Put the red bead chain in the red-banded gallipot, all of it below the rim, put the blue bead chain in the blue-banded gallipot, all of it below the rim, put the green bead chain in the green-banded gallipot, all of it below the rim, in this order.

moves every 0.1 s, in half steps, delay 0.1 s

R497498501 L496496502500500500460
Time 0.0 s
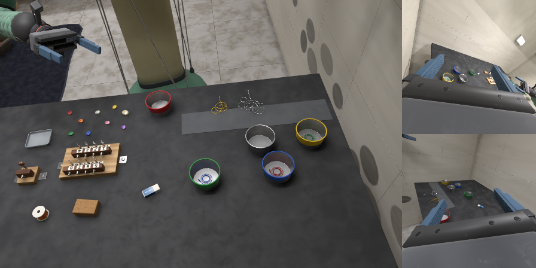C552 R410621415582507443450459424110e284651537 L581596430459507409413466536110e589610604

L494502494502500501460
L488512481502502504460
L478528462505504507460
L466546439510504510460
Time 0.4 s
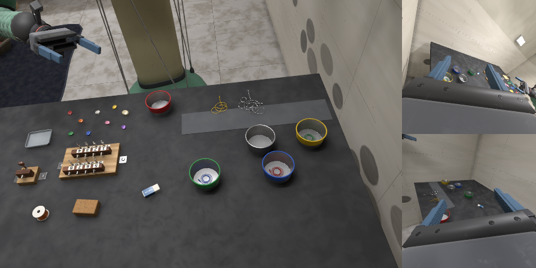C552 R410621415582507443450459424110e284651537 L579599425457508410415462537062e589611599

L459554426514504512472
L457558422515506513500
L457560422518506513500
L456560424518504513500
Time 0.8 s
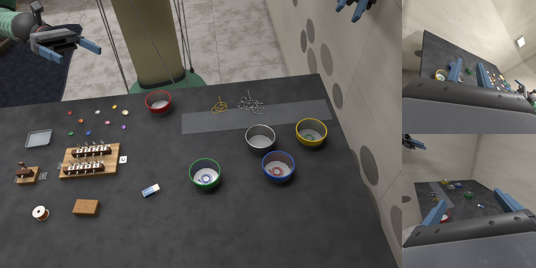C552 R410621414582507443450459424110e284651537 L570613408453513413421450535034e589614582

L458560425519504511500
L456562424522504510500
R498496503 L455560421527502509500
L456560424530498508500
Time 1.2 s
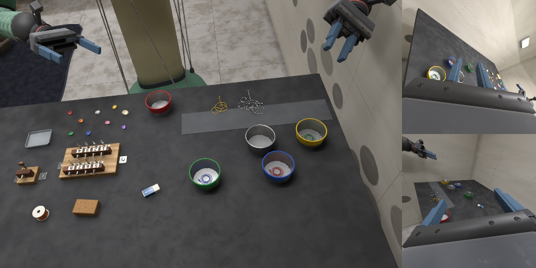C552 R410621415582507443450459424110e284651537 L561626391449523417427438528034e587615564

L455558426533496507500e489486402
L460554433536494505500e490480405
L460548440537492503500
L465540448537488500500
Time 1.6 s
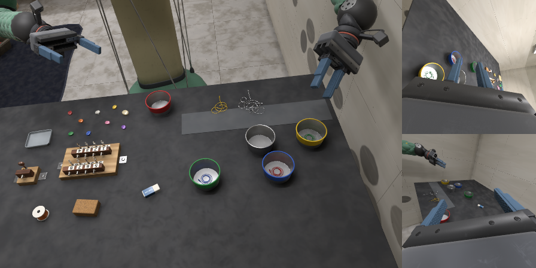C552 R410621415582507443450459424110e284651537 L553639376450541423429430509034e586611545

R496498502 L467534456536486497500
L471528465536486497500
L473526471536486497500
L475524474535484495500
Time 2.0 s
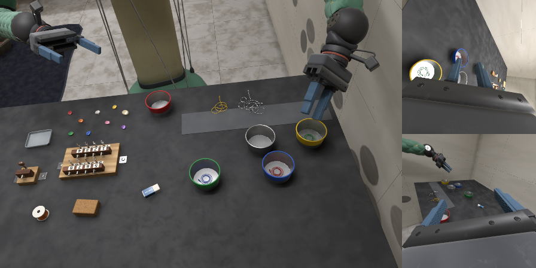C552 R409621415582507443450459424110e284651537 L547647367458560432429431483034e584604530

L476522477533484494500
L477520480533484494500
L478516483533482494500
L477516484533480494500
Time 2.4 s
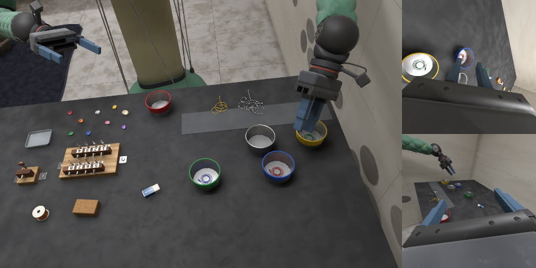C552 R409621415582507443450459424110e284651537 L542652362468577445430441459034e580600518

L477516487532480493500
L479518488533480491500
L479518488532480493500
L480518491530480492500
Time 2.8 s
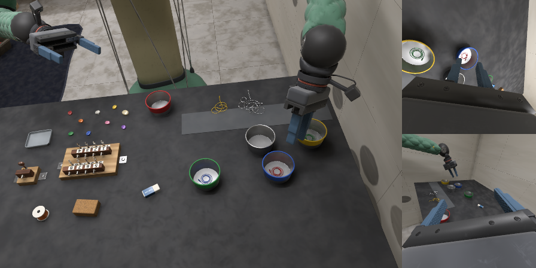C552 R409621415582507443450459424110e284651537 L538657359481591463437459434034e574596505

L479520493531480490500
L480520491531478490500
L479524493528476491500
L481522494527476490500
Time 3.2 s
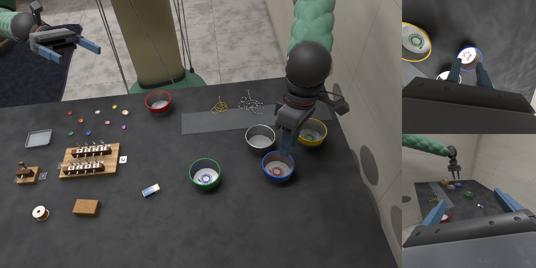C552 R409621415582507443450459424110e284651537 L534663357492598481447480417034e564594493

L481524496528476491500
L485520498526476492500
L487518502521480491500
L494510503516486493500
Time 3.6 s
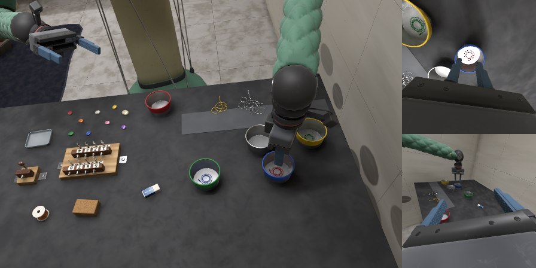C552 R409621414582507443450459424110e284651537 L531667356498600496459496409034e553593482

L497502505509492496500
hold
hold
hold
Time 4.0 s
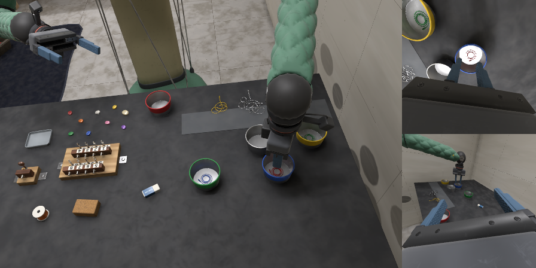C552 R409621415582507443450459424110e284651538 L530668356500600500463500407034e551592480

hold
L499498502
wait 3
L501502503
L499510502497500501500
L498522499496500502500
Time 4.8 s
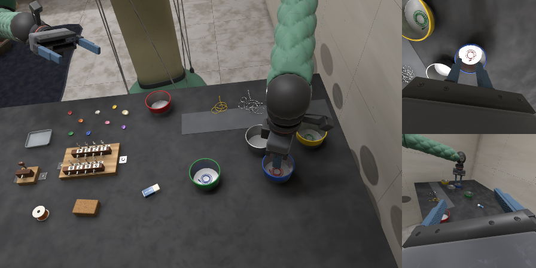C552 R409621415582507443450459424110e284651537 L530669356500600500463500407034e550593480

L499528497496500502500
L498530496495500501500
L499530497
L502528501
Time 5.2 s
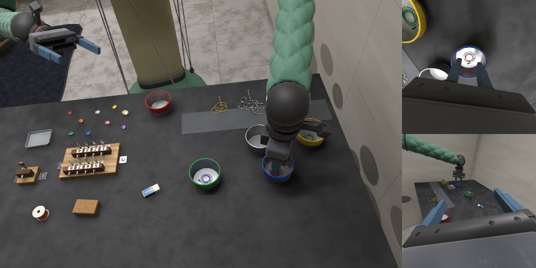C552 R409621414582507443450459424110e284651537 L529676355499600497463497407034e548596480

L501524503
L501520503
L499514502
L501506503
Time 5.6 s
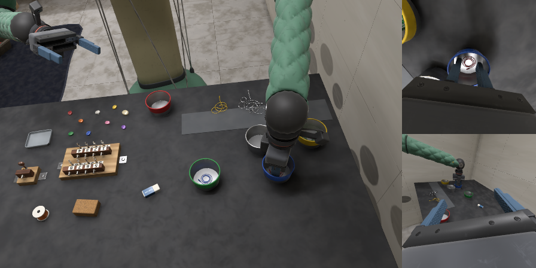C552 R409621415582507443450459424110e284651538 L529682355499600497463497407034e546598480

L501500503
hold
hold
L501496503503500499500
L501496505505500499466
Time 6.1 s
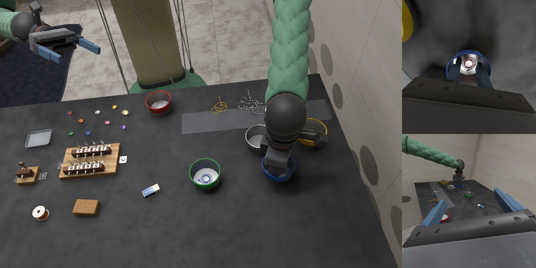C552 R409621415582507443450459424110e284651537 L530682355499600497463497407033e545598479

L501494505505500499500
hold
L501496503
L501498503
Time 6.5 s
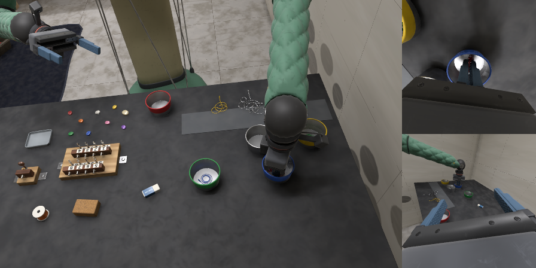C552 R409621414582507443450459424110e284651537 L530681355500600500462500407005e544597478

hold
hold
hold
L501498503
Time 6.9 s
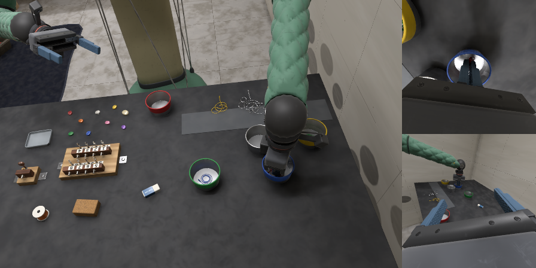C552 R409621415582507443450459424110e284651537 L530681355500600500462500407004e544597478

hold
hold
hold
hold
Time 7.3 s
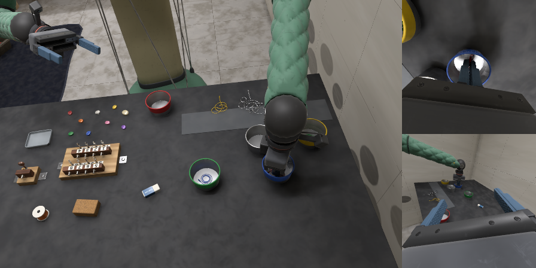C552 R409621415582507443450459424110e284651537 L530681355500600500462500407003e544597478

hold
hold
hold
hold
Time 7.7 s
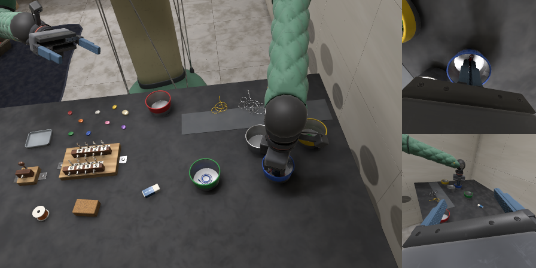C552 R409621415582507443450459424110e284651537 L530681355500600500462500407003e544597478

hold
hold
hold
hold
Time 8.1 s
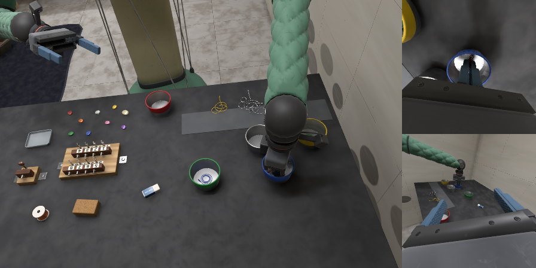C552 R409621415582507443450459424110e284651537 L530681355500600500462500407003e544597478

hold
hold
hold
hold
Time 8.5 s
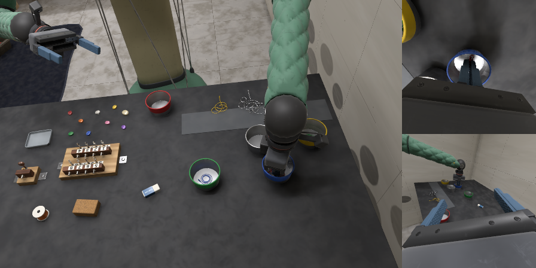C552 R409621415582507443450459424110e284651537 L530681355500600500462500407003e544597478

hold
hold
hold
hold
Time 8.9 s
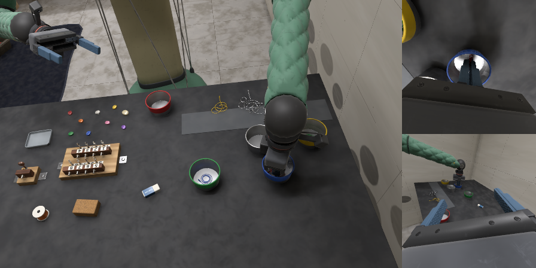C552 R409621415582507443450459424110e284651537 L530681355500600500462500407003e544597478

hold
hold
hold
hold
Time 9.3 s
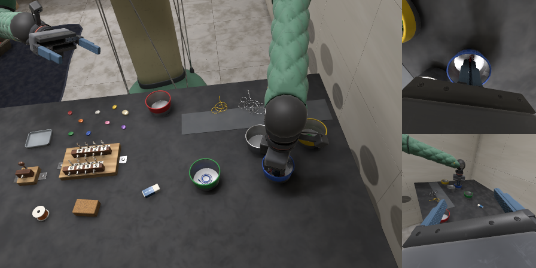C552 R409621415582507443450459424110e284651537 L530681355500600500462500407003e544597478

hold
hold
hold
hold
